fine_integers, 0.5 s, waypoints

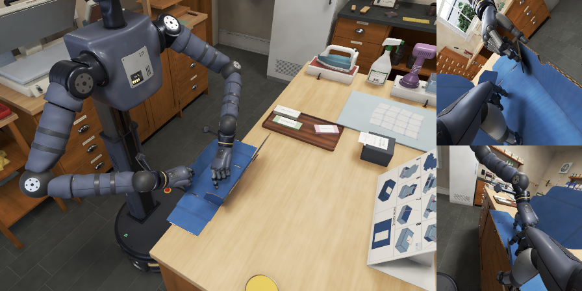R 348 -103 926, -12 40 -91, 56 79 27, 42, tips 15 8 125, 15 87 125, 6 44 75, -10 40 66, -21 39 59. L 461 6 895, 21 1 -98, -7 100 -1, 60, tips 11 5 124, 13 -98 125, 6 -44 73, -10 -41 65, -21 -39 58. Base. Camera 870 -669 1799, -39 62 -68, 85 52 -1
34787,-10303,92630,-8006,-27423,-5272,4241,1524,829,12450,1453,8748,12539,587,4393,7452,-984,3992,6615,-2097,3875,5932,46137,574,89498,-1077,29298,5,6023,1087,454,12373,1339,-9755,12516,596,-4383,7274,-977,-4072,6502,-2134,-3943,5810,0,0,0

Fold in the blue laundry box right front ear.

37267,-12095,93531,-7993,-27398,-5261,4202,1529,829,12450,1536,8626,12538,588,4343,7431,-989,3999,6624,-2152,3872,5922,46142,1000,88033,-1108,29429,209,5959,1484,392,12424,1476,-9789,12532,599,-4383,7197,-980,-4075,6521,-2062,-3968,5788,-2,0,-2
